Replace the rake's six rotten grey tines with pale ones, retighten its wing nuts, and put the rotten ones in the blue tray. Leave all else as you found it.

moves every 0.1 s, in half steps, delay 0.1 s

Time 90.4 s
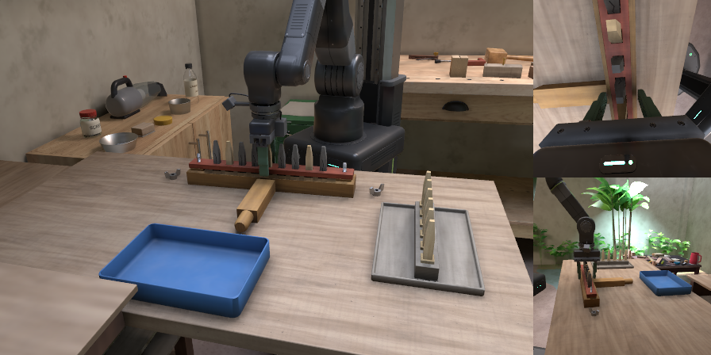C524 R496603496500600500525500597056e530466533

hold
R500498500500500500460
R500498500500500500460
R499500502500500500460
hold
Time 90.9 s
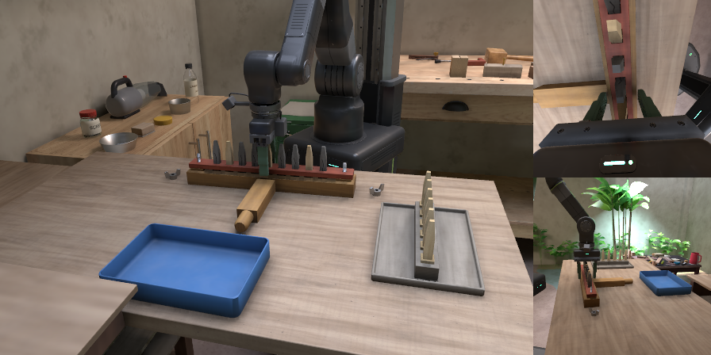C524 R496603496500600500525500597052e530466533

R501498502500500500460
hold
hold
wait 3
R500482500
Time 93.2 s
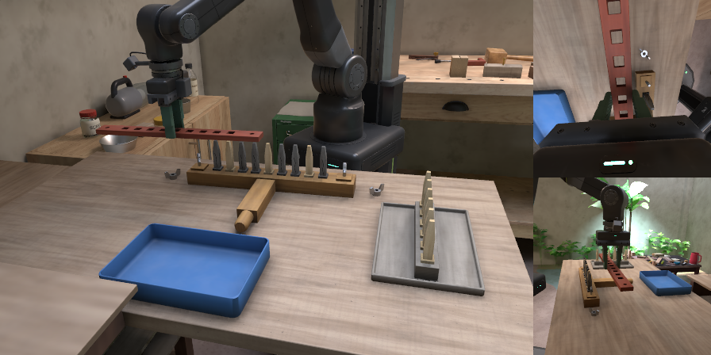C524 R440578491501600500525500597035e508473534

R441564496
R469586498
R490596499
R502598501
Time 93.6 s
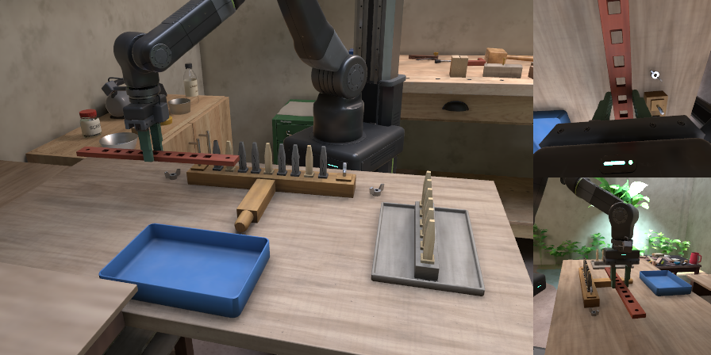C524 R432596490500600500526500597035e497482527

R504592501
R504572501
R502548501
R502522501
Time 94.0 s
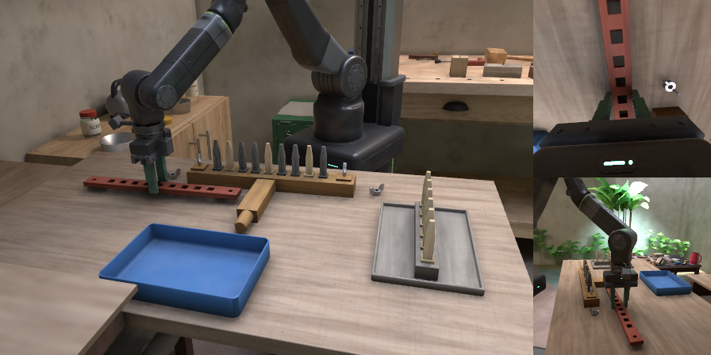C524 R432612490500600500526500597035e491489522

hold
hold
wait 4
R504496501
hold
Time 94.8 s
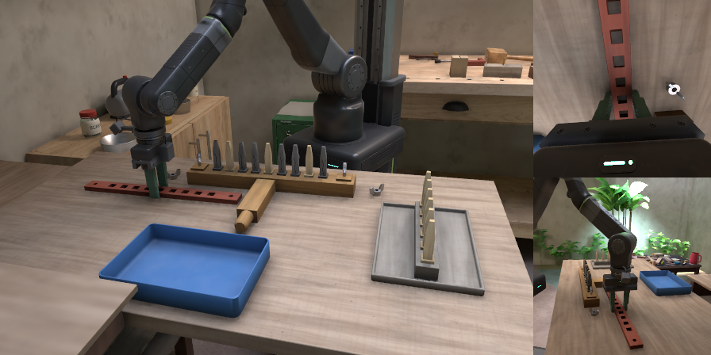C524 R432613490500600500526500597035e491489521

R502498501
hold
hold
R502498501500500500521
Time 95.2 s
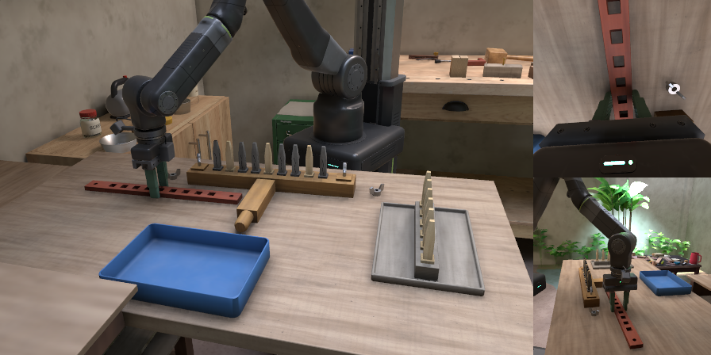C524 R432613490500600500526500597035e491489521

hold
hold
hold
hold
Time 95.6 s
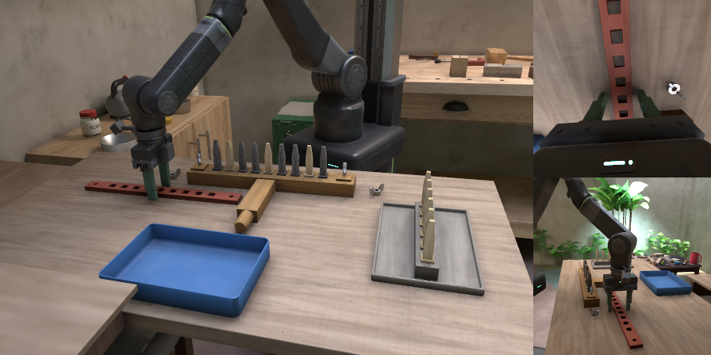C524 R432613490500600500526500597056e491489521

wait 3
R502466501500500500478
R504430501
R508400502
R518390501
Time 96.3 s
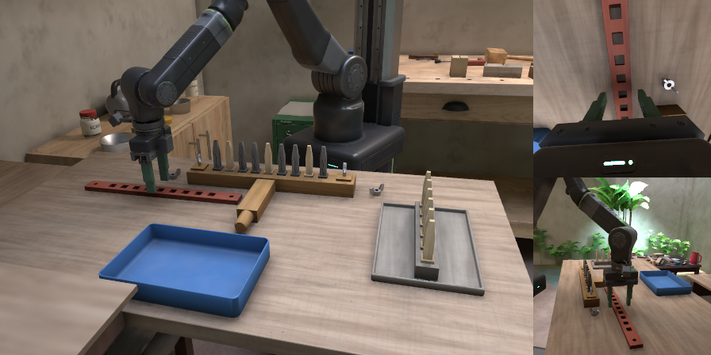C524 R433603490500600500526500597044e496483526

R544394499
R573414499
R599446500
R615476498500500500500
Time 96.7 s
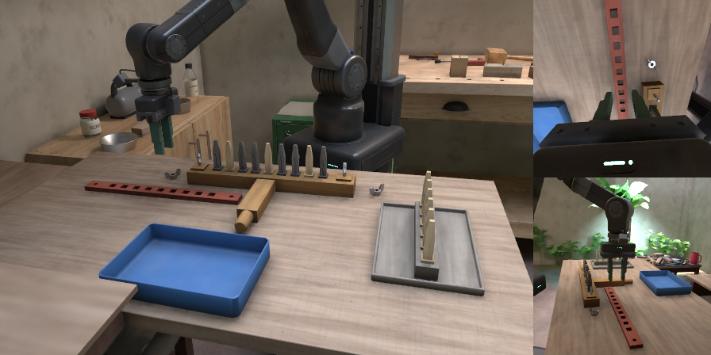C524 R444583490500600500526500597034e510472533

R621494497
R623498498
R622498500
R622498500
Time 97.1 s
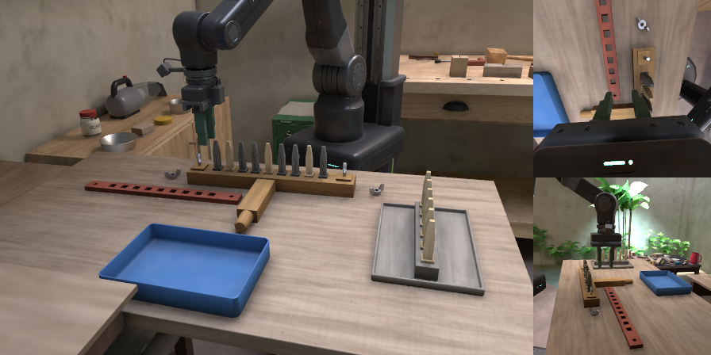C524 R470581489499600500526500597034e526465539

R622500500
R622500500
R621500497
R621500497
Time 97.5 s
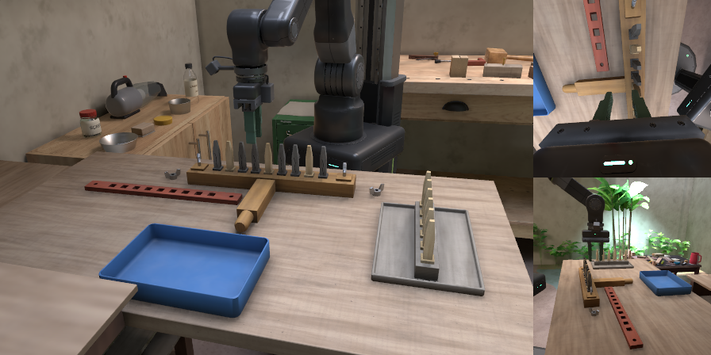C524 R496581489499600500526500597034e538461546

R621500497
R616502498
R596508499
R568512500
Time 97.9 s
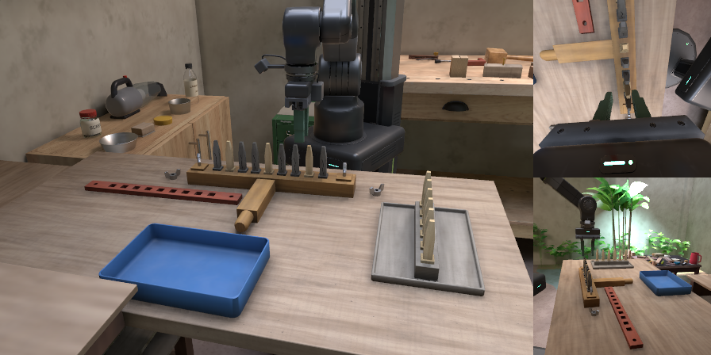C524 R521582488499600500526500597034e546459551

R535508499
R511502499
hold
hold
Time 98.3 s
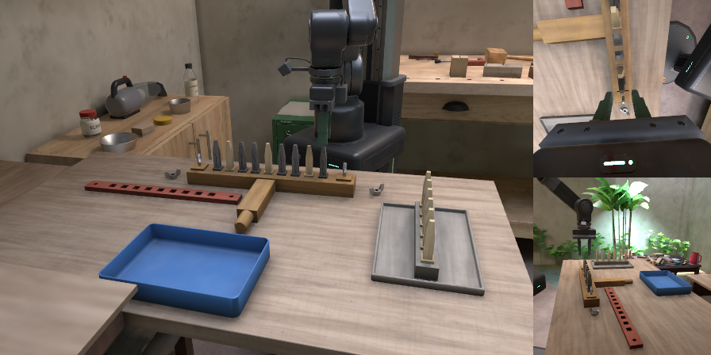C524 R528583488500600500526500597034e547459551

hold
hold
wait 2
R498526501
R498552501
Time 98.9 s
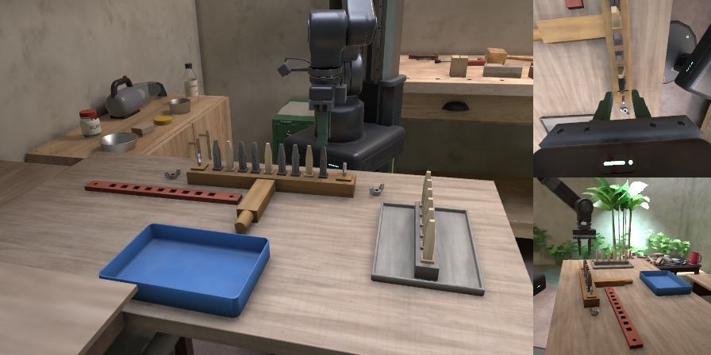C524 R528584488500600500526500597034e547460549

R500566500
R500566500
R499554502
R499536502
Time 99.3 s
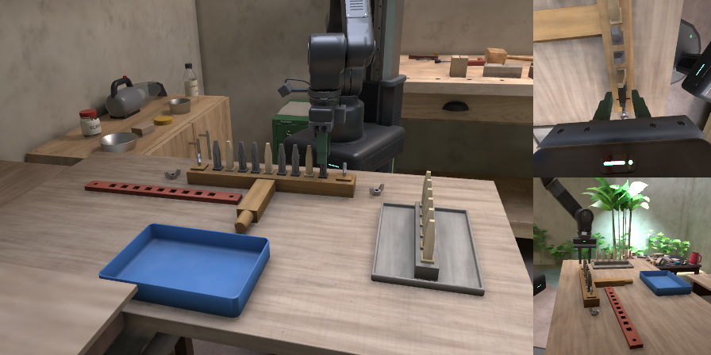C524 R527598488500600500526500597034e546464536

R499516502
hold
hold
hold
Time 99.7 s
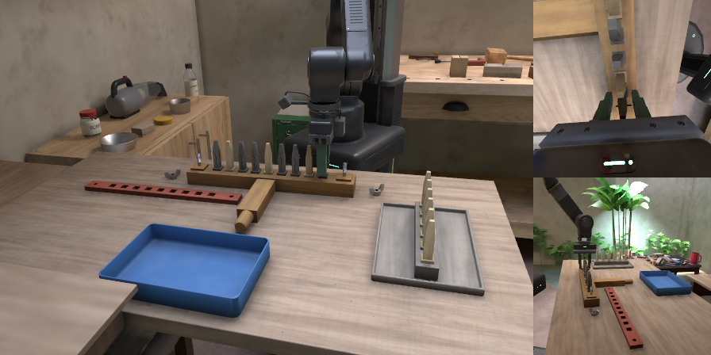C524 R527601488500600500526500597034e546464534

R499500502500500500466
hold
hold
hold
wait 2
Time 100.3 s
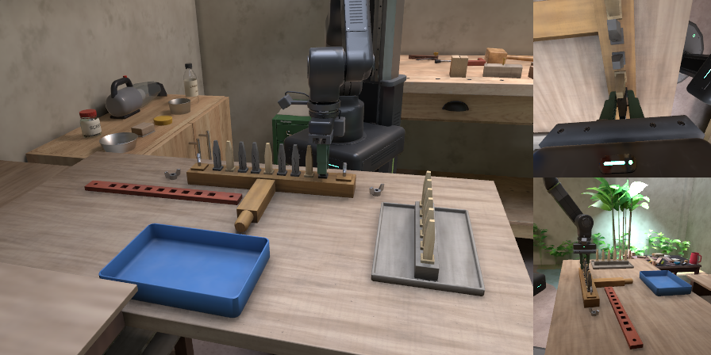C524 R527601488500600500526500597013e546464534

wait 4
R500474500
R500444500
R500412500
R493394496499500502500
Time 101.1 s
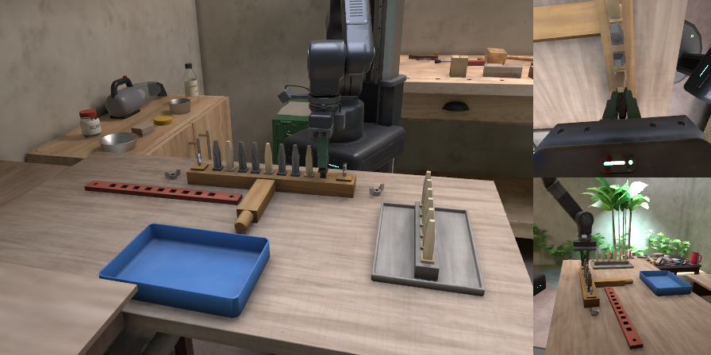C524 R527593488500600500526500597013e546461544

R471396476502500507500
R447414451505500514500
R424450428507502519500
R411484416506502522500
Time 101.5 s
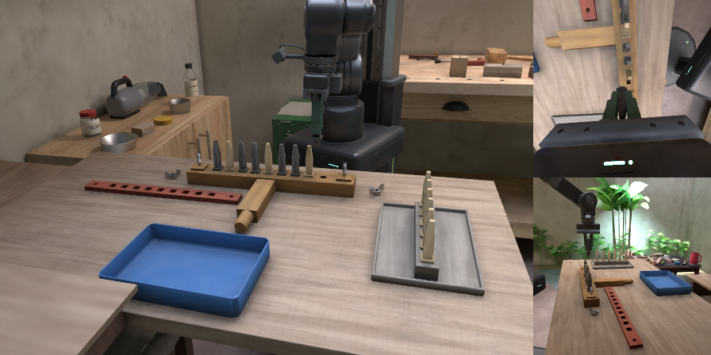C524 R520573480493600502526500597013e545460548

R404504410506500524500
R404508410505500526500
R404508410505502526500
R406508410505500526500
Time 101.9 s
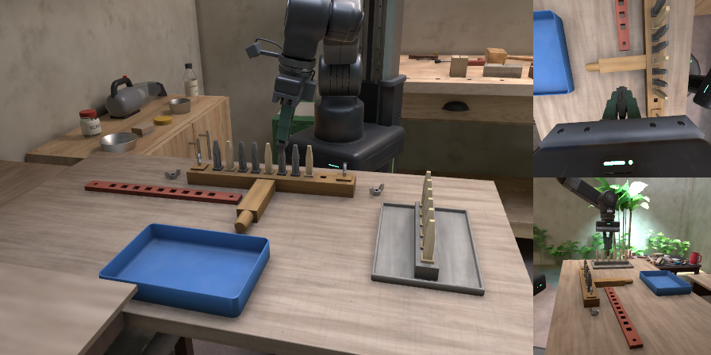C524 R500573461476597507527500596013e540468527

R406508410506500524500
R406508410506500524500
R404508412505500526500
R406508412505500526500
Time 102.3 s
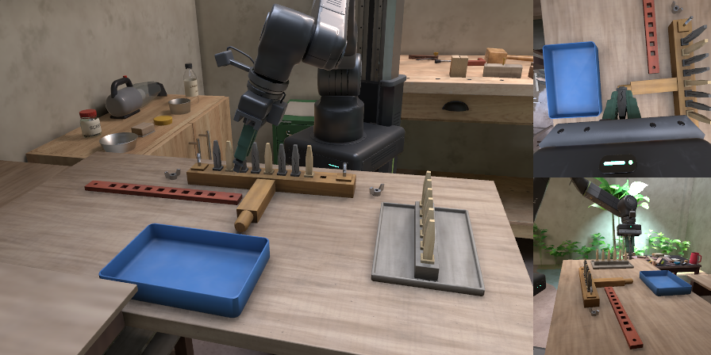C524 R480575442460591512527499596013e533480508

R406506412505502526500
R406506412505500526500
R406510412506500524500
R407518415506500524500
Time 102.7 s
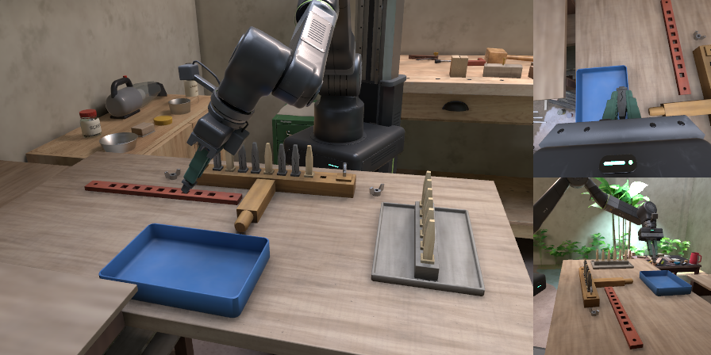C524 R460576423445582516528500596013e526500490

R416542421506500522500
R431564434505500520500
R455574459503500513500
R476568483500498506500
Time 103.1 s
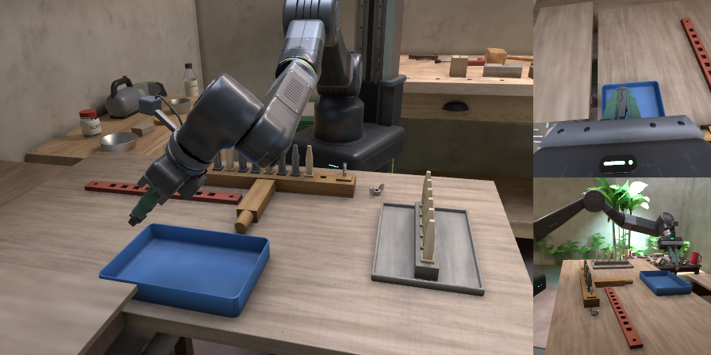C524 R444585407434572521529500596013e519527476

R490540497499498504500
R498516501
hold
hold
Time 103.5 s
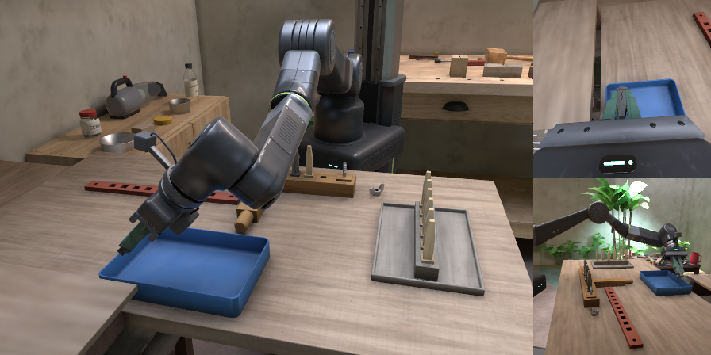C524 R442593405432571520529500596013e518530475

hold
hold
R501498504
R500498506
hold
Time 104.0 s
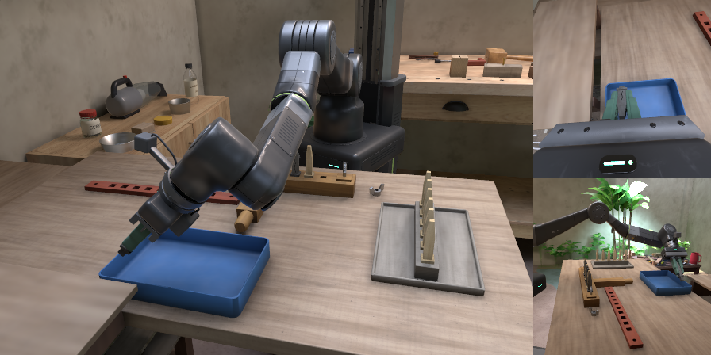C524 R442593405432571520529500596013e518530475

hold
hold
R499528504
R499556504
R499560502
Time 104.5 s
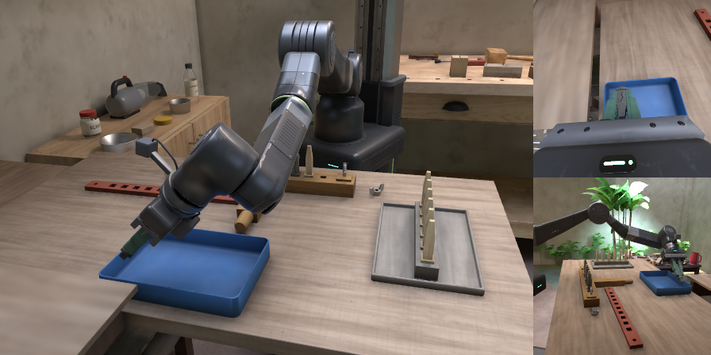C524 R442599406432571520529500596013e518533474

R499542502500500500500
R501522502
hold
hold
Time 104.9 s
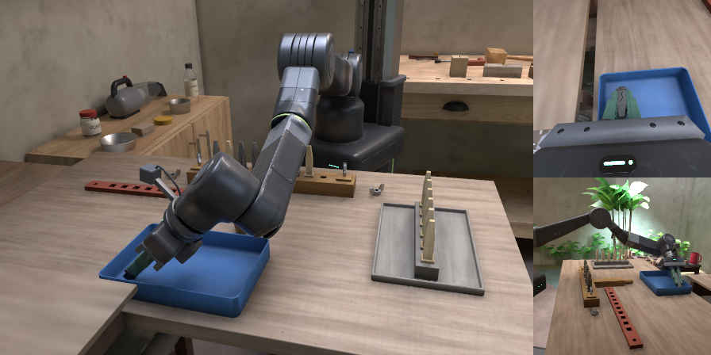C524 R442605406432570520529500596013e518536473

hold
R499498504
R499498504500500500513
hold
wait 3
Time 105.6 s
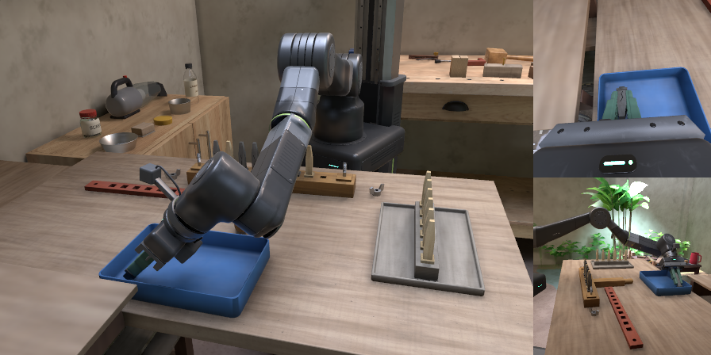C524 R442605406432571520529500596026e518536473

hold
hold
hold
R504464501495500486508
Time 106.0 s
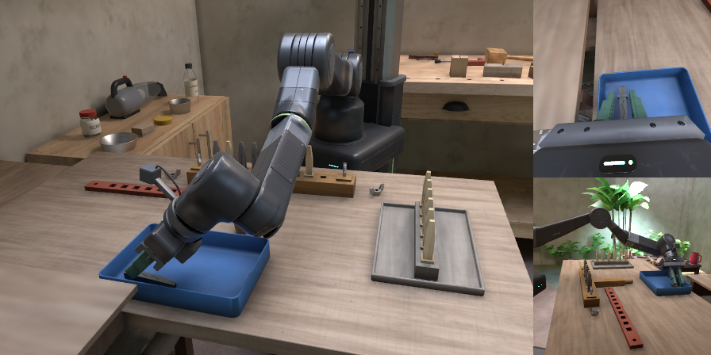C524 R442605406432571520529500596026e518536473

R510428503489502470500
R525400509486506459500
R548400515486512453500
R580416528484524458500
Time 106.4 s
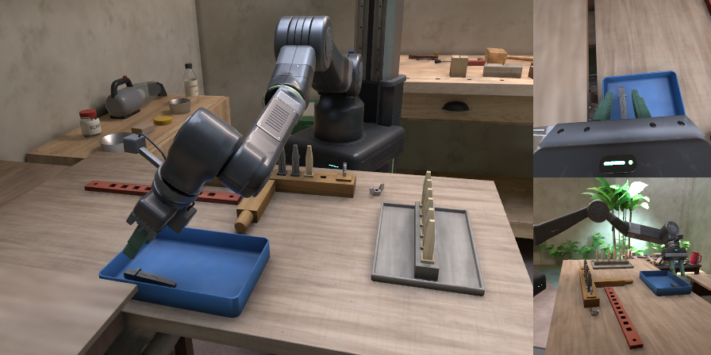C524 R446590406450585516532500595034e516523478

R606444539486534469500
R622472545491540479500
R626492548493542486500
R626500548494544490500
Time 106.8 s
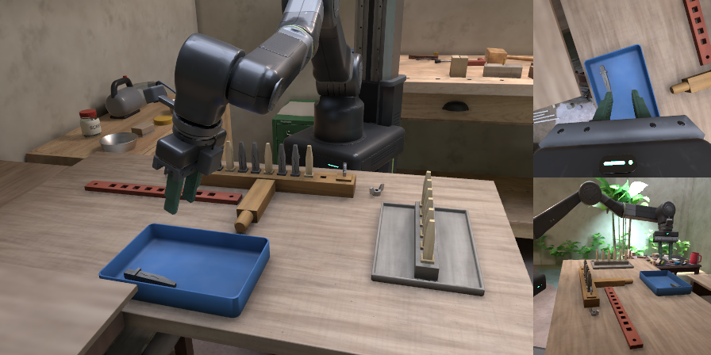C524 R469580414473595517554501584034e525504487

R625500550494544490500
R626502548492544492500
R626502548492544492500
R626500548492544492500
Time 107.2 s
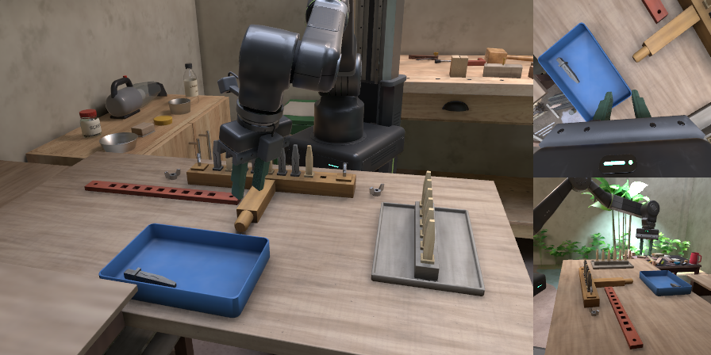C524 R496580424484597518578501562034e536490496

R624500548491544494500
R624500546491544495500
R624500546491544495500
R624498546491542495500
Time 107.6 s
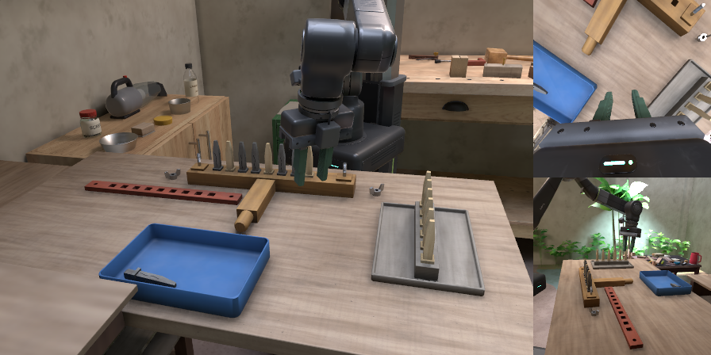C524 R522580433494599514594501534034e547480507

R622498545491542495500
R620500545488542497500
R620500545488542497500
R620500545490542499500
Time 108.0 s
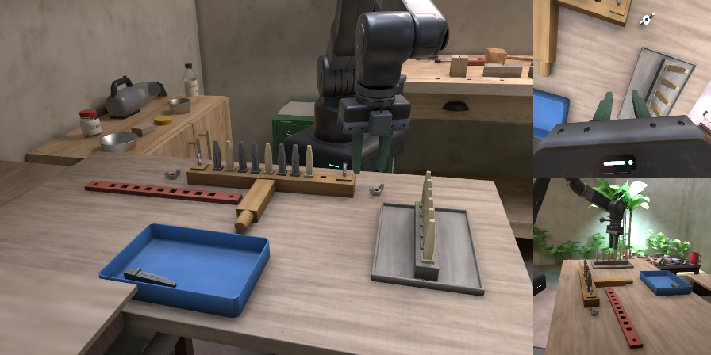C524 R549581442499600507600501503034e556473518

R615504541490542499500
R594514534492534500500
R566520526494524500500
R534516513498512499500
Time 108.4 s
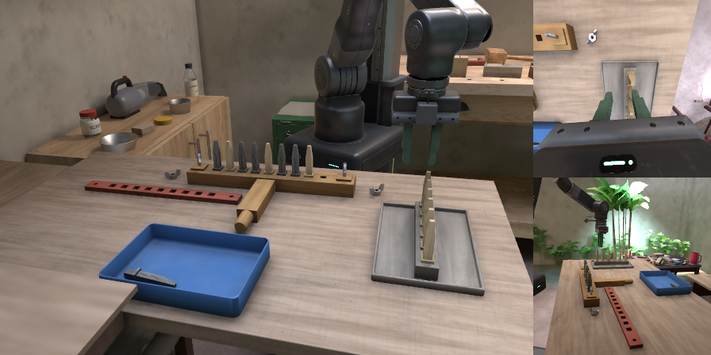C524 R571583450499600501597501476034e564470525

R509506505
hold
hold
hold
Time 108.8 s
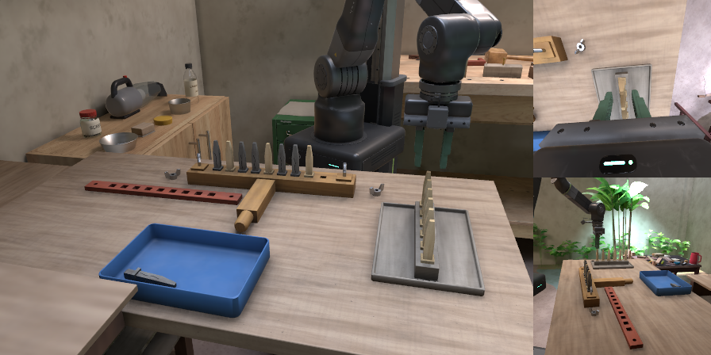C524 R574584451500600500596500473034e565470525

hold
R499524502
R499548502
R500564500
R498564499498500499500
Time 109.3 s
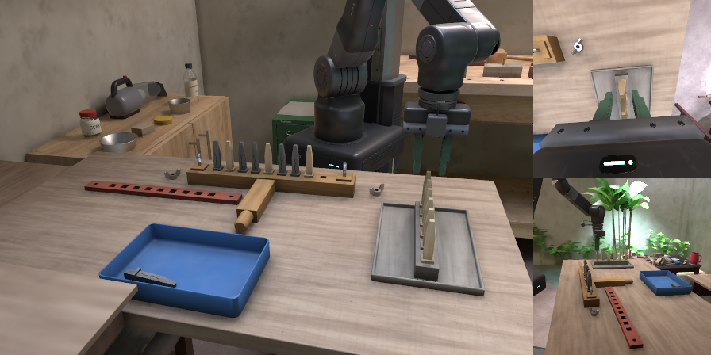C524 R574591451500600501596500473034e567473520

R498552501
R499536504
R499516502
R499504502
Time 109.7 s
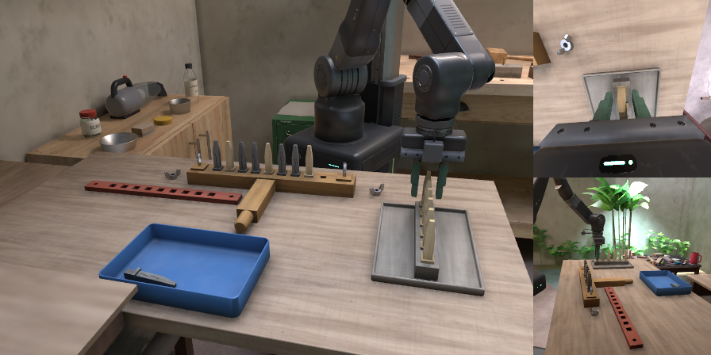C524 R574602451500600500596500473034e568476515

hold
hold
R499498502500500500466
hold
hold
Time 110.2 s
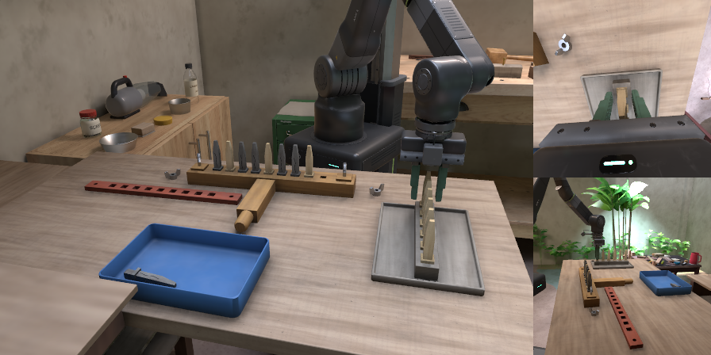C524 R574602451500600500596500473024e568476515

hold
hold
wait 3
R499478502
R499452502
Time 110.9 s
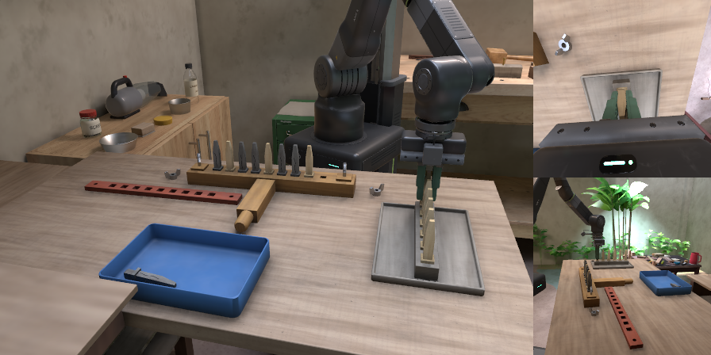C524 R574600451500600500596500473013e568476516

R498422501
R495404505500496500500
R481396518500482500500
R465402530500466500500
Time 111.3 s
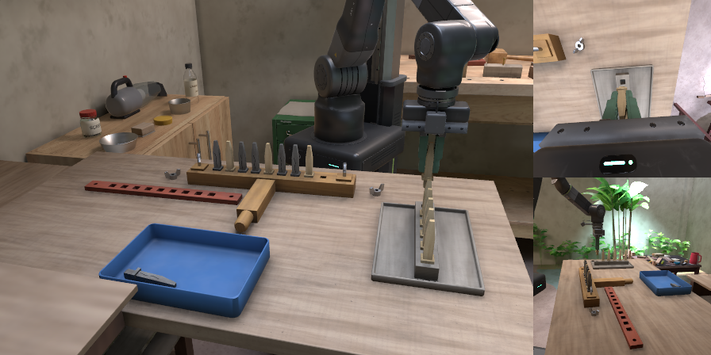C524 R572581452500600500598500478013e563468527

R441430548502444501500
R423460562502426501500
R411482569500416500500
R408494573499412502500
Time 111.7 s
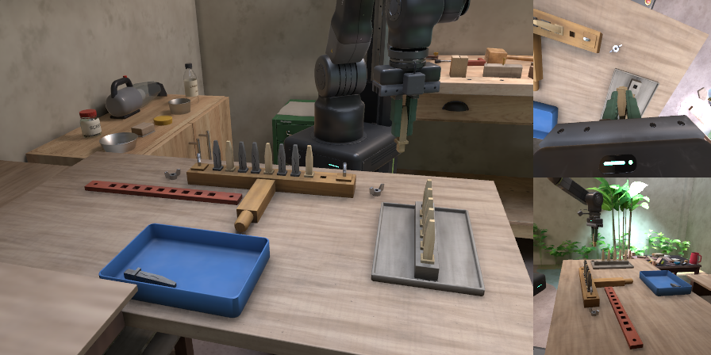C524 R557571464501600500596499528013e555462542

R409500575499412502500
R410502573501412502500
R410504573501412502500
R413508568499416502500
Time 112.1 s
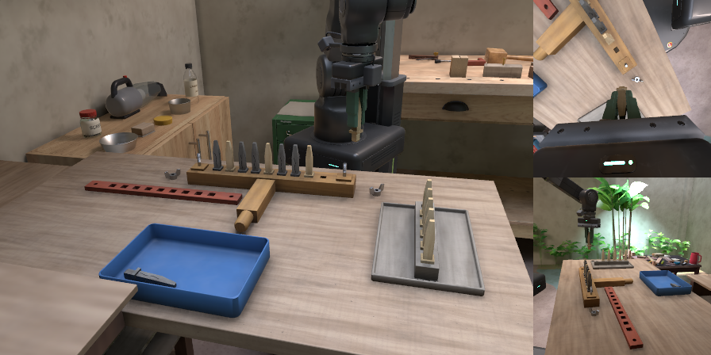C524 R536571482500600500552500586013e549459554

R432518554499434502500
R455526537501456502500
R478518519502478501500
R492506506500492500500
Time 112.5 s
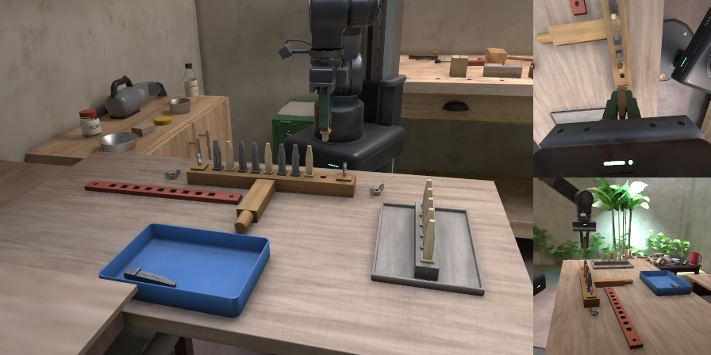C524 R527575488500600500527500596013e547458557

hold
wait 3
R500500500
R499500498
hold
